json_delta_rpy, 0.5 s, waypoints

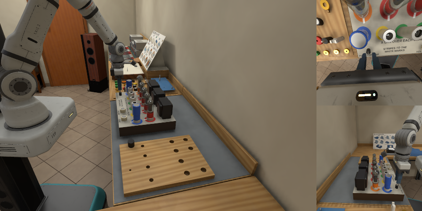R 358 363 116, 0 0 -100, 26 -97 0, 17. Base. Camera 589 -606 532, 0 88 -48, 100 2 3

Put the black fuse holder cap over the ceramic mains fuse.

{"arm": {"position": {"x": 26.8, "y": -87.4, "z": 55.3}, "rotation": {"roll": -0.2, "pitch": -0.3, "yaw": 5.4}}}
